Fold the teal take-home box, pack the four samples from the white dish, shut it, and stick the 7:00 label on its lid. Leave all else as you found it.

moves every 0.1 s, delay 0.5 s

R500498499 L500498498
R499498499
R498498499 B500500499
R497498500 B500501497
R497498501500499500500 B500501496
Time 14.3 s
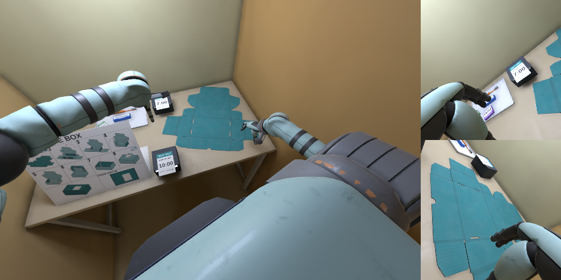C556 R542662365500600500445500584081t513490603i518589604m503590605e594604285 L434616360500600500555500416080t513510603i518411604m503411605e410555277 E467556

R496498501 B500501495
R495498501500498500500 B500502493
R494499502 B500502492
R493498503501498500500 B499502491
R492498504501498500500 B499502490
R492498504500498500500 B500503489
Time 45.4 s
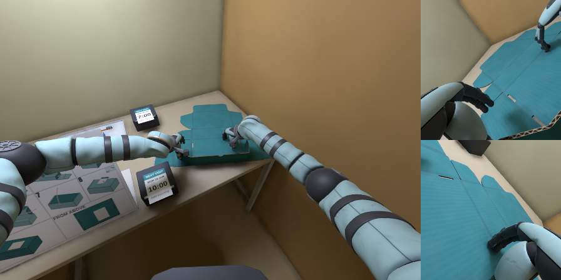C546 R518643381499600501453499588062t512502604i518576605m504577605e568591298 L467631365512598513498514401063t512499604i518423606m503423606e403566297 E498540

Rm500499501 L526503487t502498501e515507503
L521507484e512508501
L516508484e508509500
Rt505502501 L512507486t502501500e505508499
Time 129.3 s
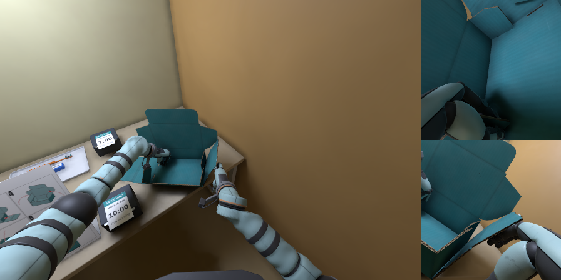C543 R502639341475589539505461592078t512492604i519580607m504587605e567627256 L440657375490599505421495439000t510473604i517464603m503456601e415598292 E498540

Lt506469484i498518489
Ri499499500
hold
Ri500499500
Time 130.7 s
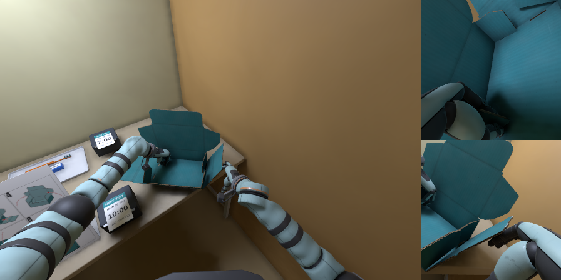C543 R508637339468591527498471596078t512492604i517579607m504587605e574625255 L440657374491599505421496439000t511469603i517461604m503456601e414599289 E498540

R500499499 L500499499
Ri500499500 L500498499i498521487
hold
L501499498
Ri500499501
hold
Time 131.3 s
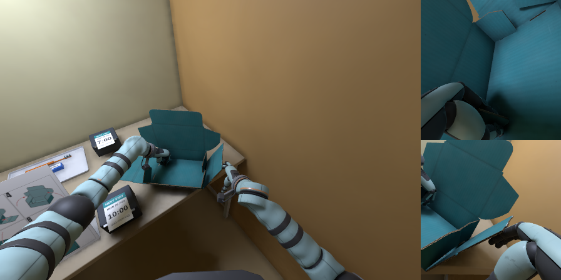C544 R508637339468591527498471596079t512492604i518582606m504587605e574625255 L440657373491599505421496439000t511469603i517461604m503456601e414599288 E498540

Ri499498500
Lt507471485m500503499
R499500499501500500500i499500500
R493502496504504499500i500502500 L500501498
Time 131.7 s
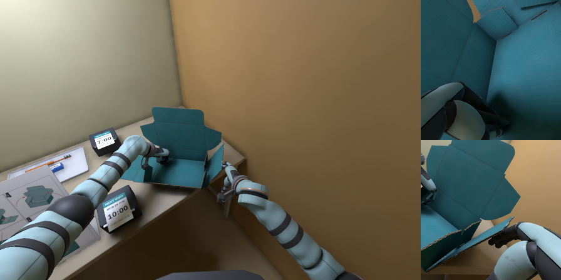C544 R508637338468591527498471596079t512492604i518580606m504587605e574625255 L440656373491599505421496439000t510469603i517461604m503455601e413598288 E498540

R486504493507508497500 L500502498
R482505492508510496500e474508488
R481506493509510495500e477505494
R479505496509512493500i501501500e472503499
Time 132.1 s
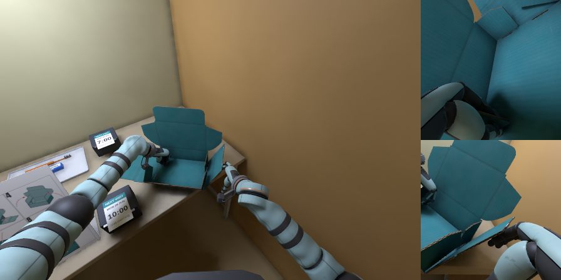C544 R508637338468591527498471596078t512492604i517578606m504587605e574625254 L440656373491599505421496439000t510469603i517461604m503455601e413598288 E498540

R478504500509515492500e462501500
R477503503509517491500e456498504
R478502504508516490500i501501500e460495511
R487500502505510494500e477495510
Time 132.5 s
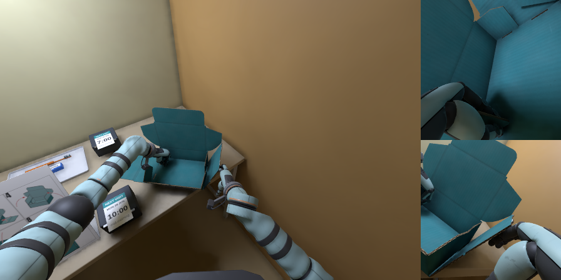C544 R502639336476589539508461592078t512492604i517580606m504587605e564628249 L440657373491599505421496439000t510469603i517462604m503455601e413599288 E498540

Ri501501499e493498505
Ri500501499
Ri500502499
hold
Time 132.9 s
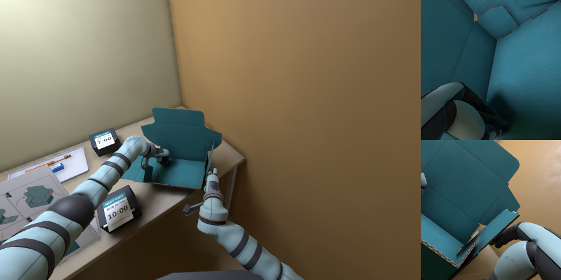C543 R493641337498584554523448582079t512492604i518581606m504587605e547628252 L440657373491599505421496439000t510469603i517462604m503455601e414599289 E498540

hold
Ri500499500
R501498499i500498501
Ri500498501
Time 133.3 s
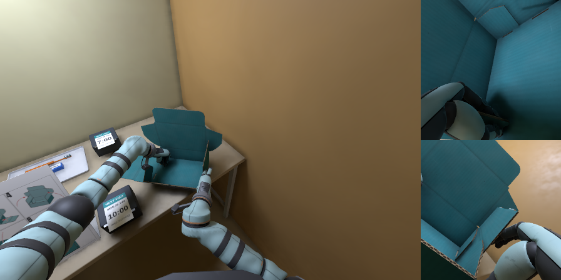C544 R491641338504582557526444579080t512492604i518582606m504587605e545627252 L440657373491599505421496439000t510469603i517462604m503455601e414599288 E498540

Ri500498501
hold
Lt508471485m501503498
L501502498
Ri500500499 L501506498
Ri500501499e505498509 L501507498
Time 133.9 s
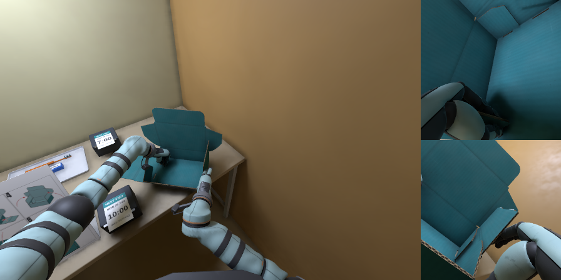C544 R491641338504582557525444579079t512492604i518581606m504587605e545627252 L440657373491599505421496439000t510469603i517462604m503455602e414599288 E498540

R500499500i500502499e514495524
Ri500503500e519491535
Ri500504499e519487538
R498499503499502499500i500503499e509485535 L500507498
R491499509499506495500e485486525 L500510498
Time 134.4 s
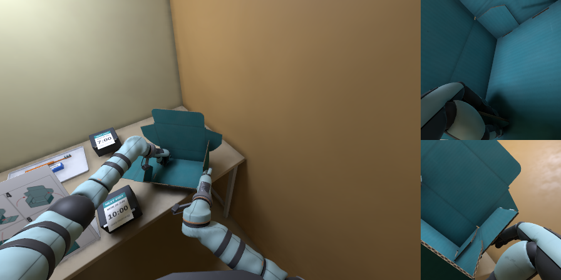C543 R491641338503582557525444579079t512492604i518580606m504587605e546627254 L441657374491599505421496439000t510469603i517462604m504456601e414598289 E498540

R485499515498507492500i500501500e469488516 L499513498t507469483i498517489m500501500
R484498518496502494500i500499500 L499513497
R487498520494495496500i501497501
R490499520491487498500i502497501
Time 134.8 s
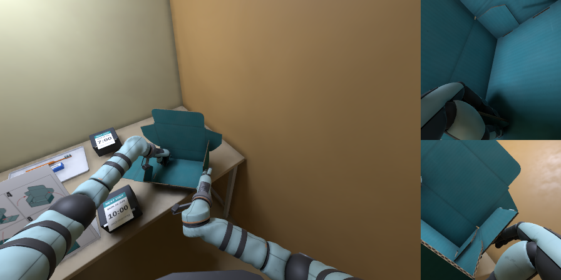C543 R491641338504582557526444579080t512492604i517584605m504587605e553622270 L441657374491599505421496439000t510469603i517462604m504456600e414598289 E498540

R491501517488480500500i503496501
R492502512485477501500t502502501i504495502e527485525
R493503508483477501500e526483524 L499512498
R495504505481479500500t502505502i504495502e521482521 L499509498
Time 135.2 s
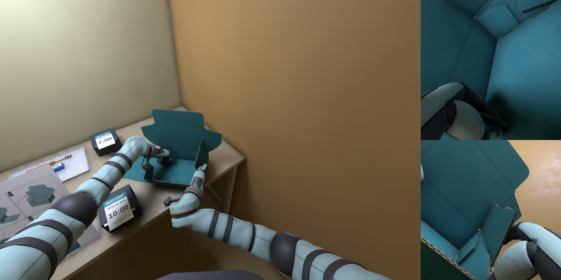C543 R486641345514583554525444579081t512492604i514585605m504587605e543617278 L440658375491599506421496439000t509470603i517463603m504456601e415598291 E498540

R497505503479481498500t502504501i504494501e514484517 L499505498
R499508499477482497500i504495501m500499501e507488512 L499501498
R502509495480482497500t500502501i502498500 L499499498
R509507492490478498500i499506499m500496501 L500498498
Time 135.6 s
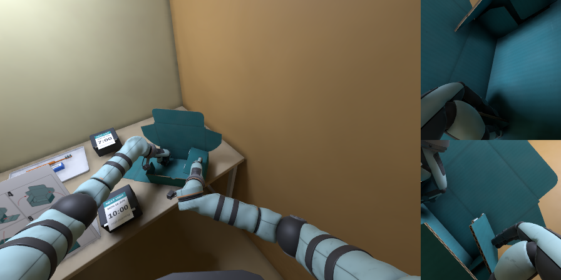C543 R482641350502592540501460592081t512489603i515584605m504587605e552611287 L440657375491599506421496439000t509470603i517463603m504456601e415598291 E498540

R514505492498474500500t499501500i498508498
R514504497502472499500t498501500m499495501 Lt507471485m500503499
R512504505503472497500t498500500i499503499m499495501
R510504510504473496500
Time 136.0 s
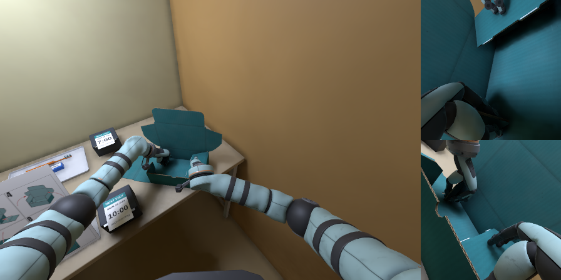C543 R481645348498599510474489596078t515493604i520578607m504590604e557605292 L441657374491599505421495439000t510469603i517462604m504455601e414598289 E498540

R508503513505474494500t498500500m500496501
R506503515508476490500t498501500
R504503515511479487500
R503502515513480485500
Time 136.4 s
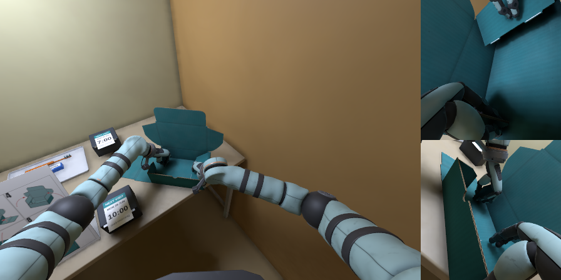C544 R485647347499600508439493579080t514494604i518586605m503588605e568599295 L440657373491599505421496439000t509468603i517462604m504454602e413599288 E498540

R503502515514481485500t498504501m500499500
R503503514514481485500t498505501
R502503512512483486500t498506501m501500499
R501501507507490492500t498507501 L502500498t508471485i498520489
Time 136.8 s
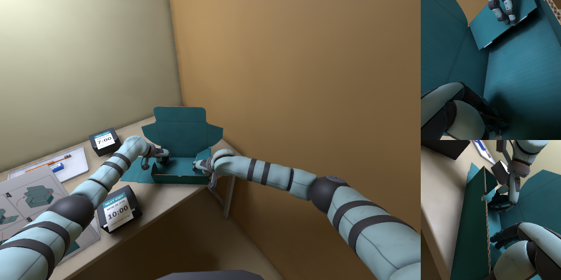C544 R488648353507598519414496551081t514490603i518586605m503585606e569591301 L440657373491599505421496439000t509468603i517462604m504455602e413599288 E498540

Rm501501500
Rt498505501m500502500 Lt507471485i498521487
R499500499t498504500
Ri500498501
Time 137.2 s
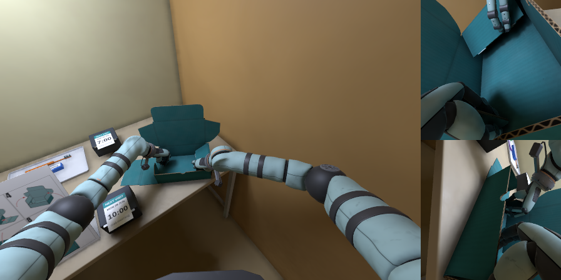C544 R490649361519589542404509526081t513489603i518587605m503585606e565586304 L440657373490599505421495439000t510469603i518461604m504456601e413599288 E498540

hold
hold
hold
Ri500498501
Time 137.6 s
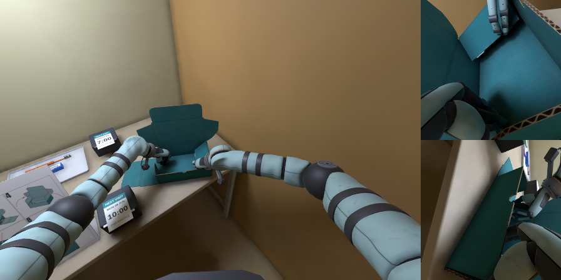C544 R491649362521586546403512521079t513495604i518588605m504586605e565586304 L440657373491599505421495439000t510469603i517460604m504456601e413599288 E498540

hold
hold
Rt499501500
Ri500498501
hold
hold
Lt506471484i498521487
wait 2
Rt499501500
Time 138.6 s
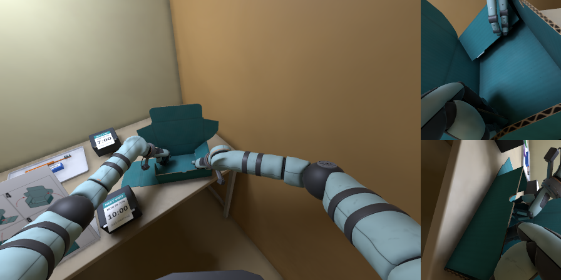C544 R491649362521586546403512521078t513496603i518586605m504586605e565586304 L440657373491599505421496439000t510469603i517460604m504456601e413599288 E498540

Ri501500500
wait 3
Ri500501499
Lt505471485
hold
hold
Ri500502499
hold
Ri500503498
Rt499501500
Ri500503498
Ri501503498
R503499501500498499500i501503497 L502503498
R509497504500495499500i501504497 L502507498
R510498507500491500500i501503497 L501508498
R509499511500487500500t500499501i500501499 Lt507470484i498519489
R507500515500485500500t500496501i500497501
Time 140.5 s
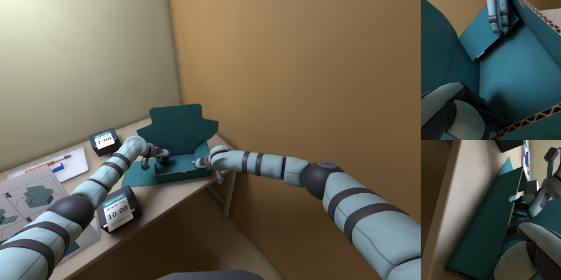C544 R491649362521586546403512521077t513496603i517586605m504586605e565586304 L440657373491599505421496439000t510469603i517460604m504456601e413599288 E498540

R504500518500485500500i499496503
R500500520500490500500t500497500i499495503
R497500521500494500500
R497501522500496500500 L500504498
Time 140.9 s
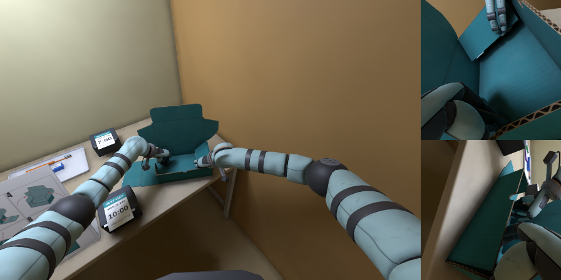C543 R494649365516586548401512511080t512497603i519590602m504588605e567582306 L441657374491599505421496439000t510469603i517461604m504457601e414599289 E498540

R497502521500497500500 L500500498
R498501513i500496501 L501499498
hold
Ri500497501
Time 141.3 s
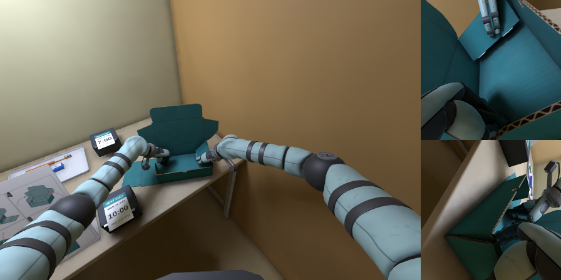C543 R494649373507586550401512493081t512492604i518589604m504587605e560582307 L440657374491599505421496439000t510469604i517461604m504457601e414598289 E498540

hold
hold
hold
Rt502509501i501500500m500489500
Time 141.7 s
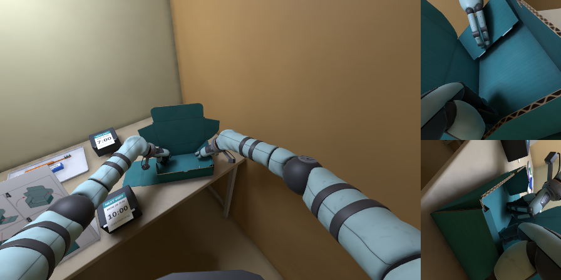C544 R493650379505587550401512489081t512492604i518586605m504587605e552583306 L441657373491599505421496439000t510468603i517460604m504456601e414599288 E498540

Rt503516501i501500500m500483500
Rt504529502i501500500m499485501
Rt503528500i500496501m499487501
Rt502525498i500485502m500487500
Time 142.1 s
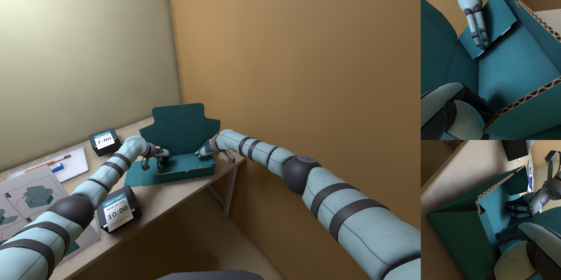C544 R493649380505586550401512489081t512492604i518585605m504587605e552583306 L441657373491599505421496439000t510468603i517461604m504455602e414599288 E498540

Rt503527494i500482502m500486499
Rt502527493i500482501m501485498
Ri500486499m501485496
Ri499485498m501485495
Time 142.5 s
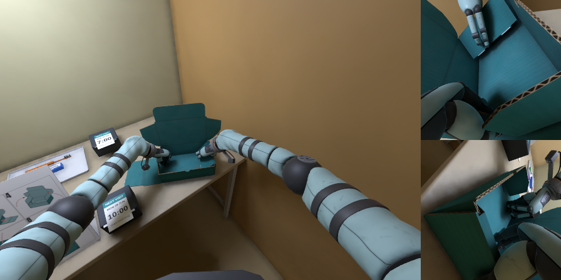C544 R493650380505586550401512489049t516516606i518585605m503572606e552583306 L441657373491599505421496439000t509468603i517461604m504455602e414599288 E498540

Ri499485497m501485494
Ri499486496m501486495
hold
hold
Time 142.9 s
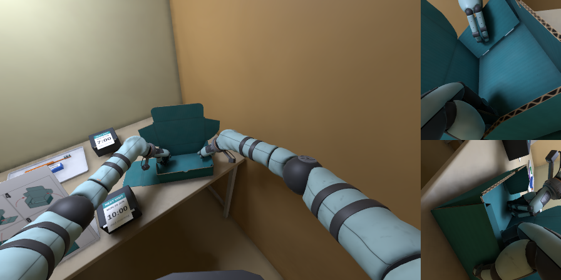C544 R493650380505586550401512489019t517530605i518564607m503560606e552583306 L440657373491599505421495439000t510468603i517460605m504456601e413599288 E498540

hold
hold
hold
hold
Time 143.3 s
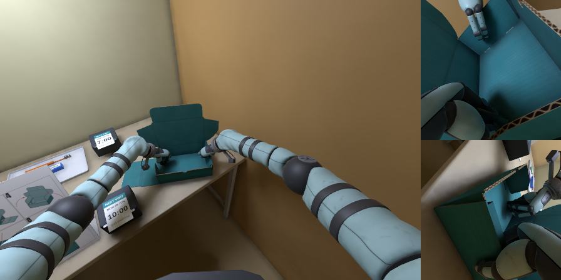C544 R493650380505586550401513489008t517532605i517553605m505552603e552583306 L440657373491599505421496439000t510468603i517460605m504456601e413599288 E498540

R500499499501499498500t496507497i500499500m499502501 Li498521488
R501500500501499497500t498520491i500491497m499498500
Rt501530484i499483493m499493498
Rt502532482i499481491m500490496
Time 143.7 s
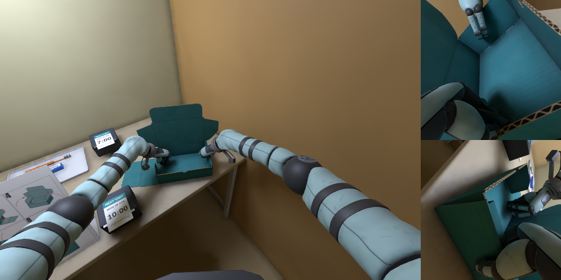C544 R493650380505586550401513489006t517533605i517551604m505551603e552583306 L440657373491599505421495439000t510468603i517460605m504456601e413599288 E498540

R500499498500500500500
Rt504530482
hold
hold
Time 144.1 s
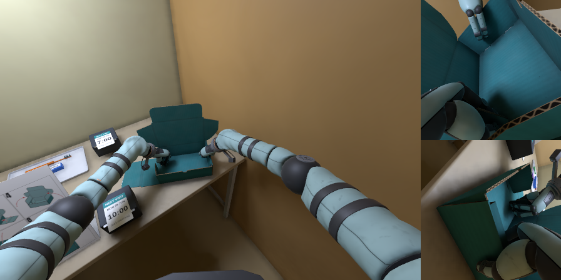C544 R494650380507586551402516488004t515534604i517551604m504551604e551583306 L440657373491599505421496439000t510468603i517460605m504456601e414599288 E498540

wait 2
R500497499500500503500
R500496499499500506500
R500496499499501507500
R500497498500501507500
R500497498
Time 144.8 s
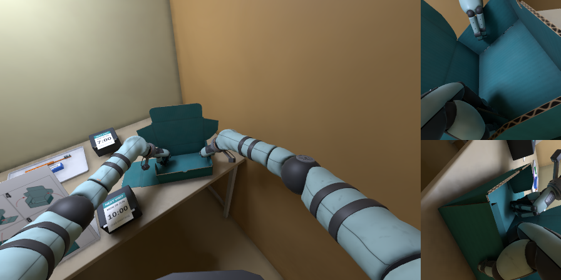C544 R494650380508586551402516488003t514535604i514550604m503551604e551583306 L440657373491599505421496439000t510468603i517460605m504456601e413599288 E498540

hold
hold
R499505499499500506500t504527485i503484494m500492496
R500512499499500510500t504522489i503488496m500493497
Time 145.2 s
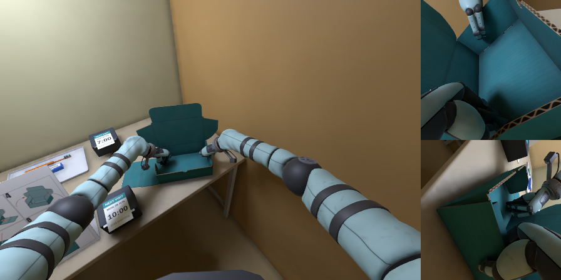C544 R494650380501587550401508488003t514535604i514550604m503551604e553585305 L440657373491599505421496439000t510468603i517460605m504456601e413599288 E498540

R500515498t502520491i502491497m501496499
R500519498499500500500t502517492i500493497m501497499
R499518498500500498500t503515494i500494498m501497499
R499516497500500497500t504514495i500495499m500498500 L501500500
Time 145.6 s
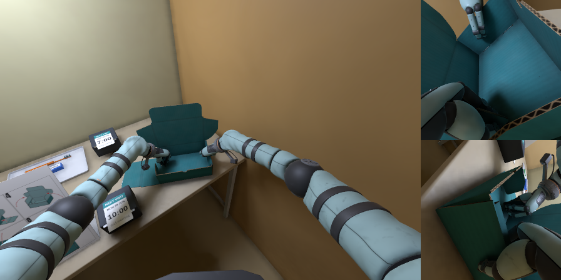C544 R494650380498587550401505488003t514535604i514550604m503551604e552586304 L440657373491599505421496439000t510468603i517460605m504456601e413599288 E498540

R500515497t505514495i500496499 Lt506472485i498522487
Rt505514496i500497499m500499500e493504497
Rt506513496e503508497
Ri500498500
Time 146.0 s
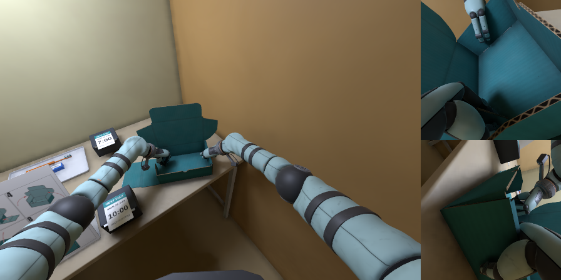C543 R493655382492587549401498488004t510534604i517549604m504551604e545588304 L440657374491599505421496439000t510468603i517460605m504456601e414599289 E498540

hold
hold
R501498501502497501500t503507498i500499499 Lt503485494i499512494
R500484503502495501500t499500500i500500499 Lt500501500i500501500m500501500
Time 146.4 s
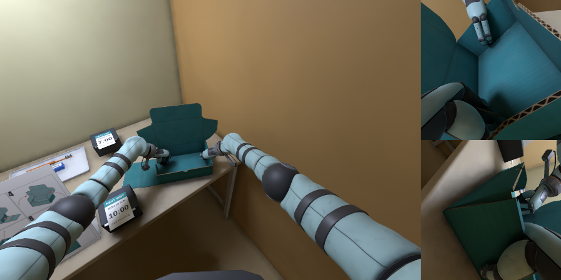C543 R493655382495588548401500489005t508532604i517548604m504551604e540586305 L440657374491599505421496439000t511468603i517460605m504456601e414599290 E498540

R500464504t499499500i500501500m500501500 L501499501i500499500m500499500
R500449499t498499500i500501500m500502500e546482511 L500498498t500500499i500497500m500497500
R499453491498507503500t500498500i500502500m500503500 L500483497t500499499i500494501m500496500
R497465484493518504500t500498499i500503500m500503500 L500462497t500500499i500494501m500496501
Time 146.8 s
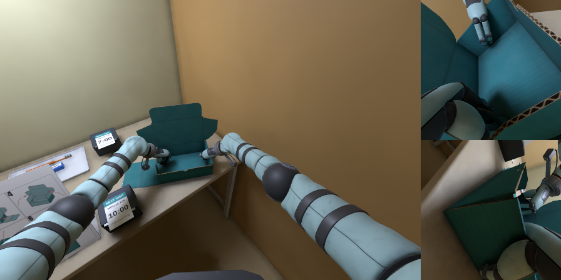C543 R493656382496588547401501488006t508531604i517549604m504551604e541586305 L440657374491599505421496439000t511469603i517460605m504457601e414599290 E498540

R495479480490525505500t502488499i500510501m500509501 L500452498t501506500i500482500m500489503
R494489479488528506500t503488499m500507501 L500451498t502514500i501478499m500484503
R494494479487529507500t503492500i500506501m500504501 L501456489500494498500t502517501i501478499m500483503
R494495479487529506500t502498500i500501500 L501462476500485496500t501511501m499486502
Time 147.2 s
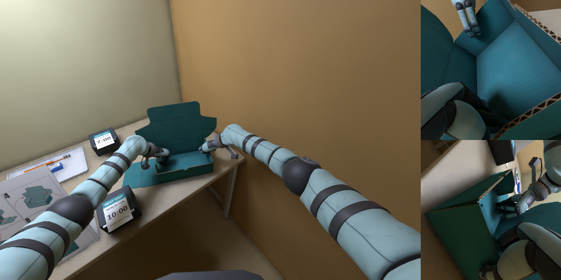C544 R493640381494587548401501487009t508529605i517550604m504552604e559579306 L440656372490599504421495439002t510473604i517460605m504455601e412598287 E498540

R494495479488530506500t502501500 L501474463500478494500m499493501e474514470
R493495479489531506500 L502486454501474492500
R490497481491531507500 L503492451501472491500i500499500
R487499482493531507500 L503494451501471491500
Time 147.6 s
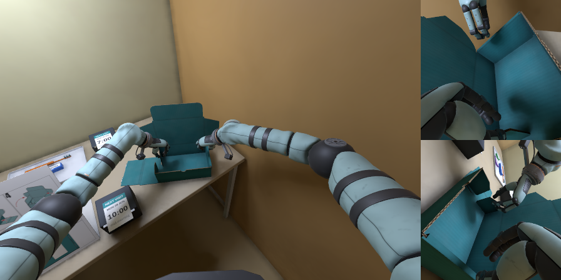C544 R491633373503594535403494525028t510519604i517559605m504560605e566568310 L441636372491599505422496438026t512481604i517443605m504442604e404595286 E498540

R486501484495532507500 L503495451501471492500e495522461
R484502485496531507500 L503495451500471492500e502524462
R487510487498526506500 L503494451501471492500e508524464
R491522490499520504500 L503494452501472492500
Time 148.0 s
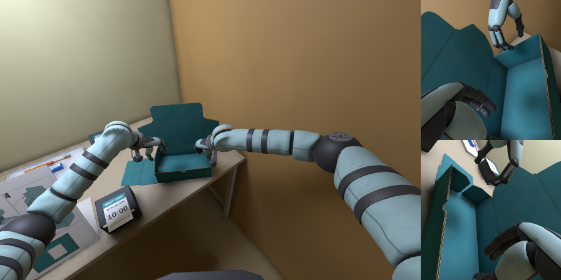C544 R488632364506599516425494566028t512519604i517559605m504560605e566570309 L441626355499600505447503415044t512489605i518433605m503432605e393602270 E498540

R495530494499511502500e484518493 L503495467500481495500
R499533497e489515493 L502498487499492498500
R501523499
R501508500500500501500
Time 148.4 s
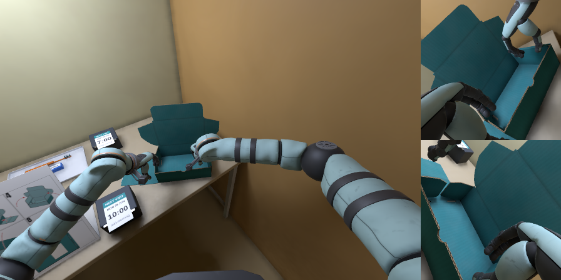C544 R481633357501600507464494593028t513519604i517559605m504560605e558577308 L443624334509599509490509401044t512489605i518433605m503432605e393612253 E498540

hold
hold
hold
hold
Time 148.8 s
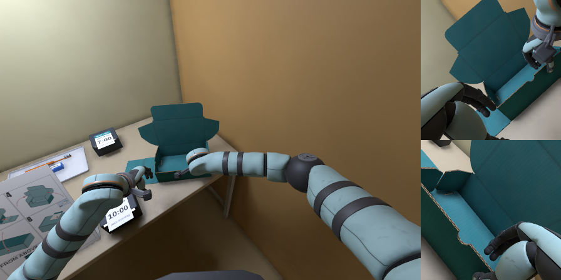C544 R479647355499600506477494597028t513519604i517559605m504560605e553584306 L443623324513598512513510401044t512489605i518433605m503432605e396616247 E498540

R501499499 L501498499
hold
hold
hold
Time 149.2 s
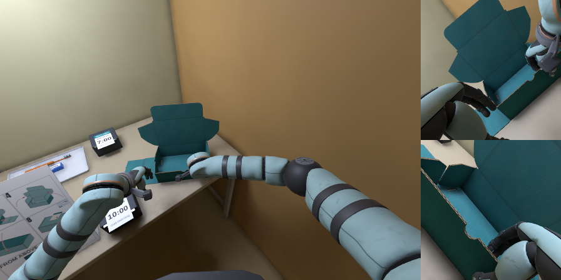C544 R479647355499600505477494597028t513519604i517559605m504560605e553584306 L443623324513599511513510401044t512489605i518433605m503432605e396616247 E498540

Re500513494
Re500528485
Re497535479
Re494535477
Re490533476
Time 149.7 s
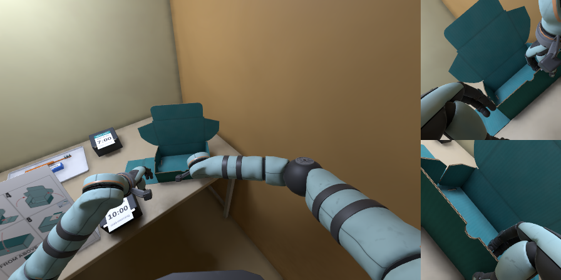C544 R479648355499600505477494597028t513519604i517559605m504560605e553584305 L443623324513599511513510401044t512489605i518433605m503432605e396616247 E498540

R500499499e486530474
Re482526473
R501499499e483519478
Re491509488
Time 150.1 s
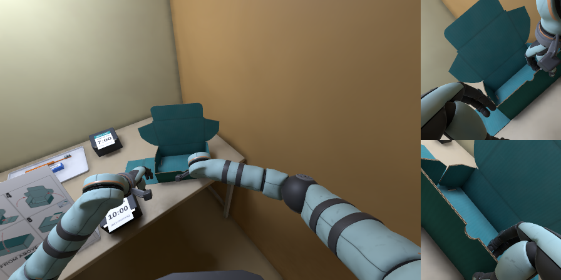C544 R479648355499600505477495597028t513519604i517559605m504560605e552598297 L443623324513599511513510401044t512489605i518433605m503432605e396616247 E498540

hold
hold
hold
R503498500 L503498500 B500500501
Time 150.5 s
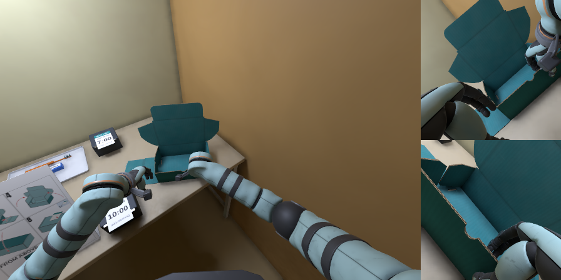C544 R479648355499600505477495597028t513519604i517559605m504560605e546609287 L443623324513599511513510401044t512489605i518433605m503432605e396616247 E498540

R507498500500501500500 L506498501 B499502504
R512498501500502500500 L510498503501501500500 B499504507
R515498501501502500500 L512498504501503500500 B499505510
R518499502500503500500 L515499505500503500500 B498507513
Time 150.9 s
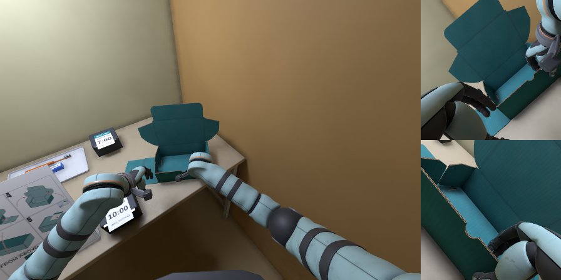C544 R479648355499600505477495597028t513519604i517559605m504560605e545610286 L443623324513599511513510401044t512489605i518433605m503432605e396616247 E498540

R522499503500503500500 L520499506500503500500 B497508515
R526499503500503500500 L522498507500504500500 B497509517
R529498502500504500500 L525498508500504500500 B497510519
R531498502500505500500 L527498508500504500500 B497511521
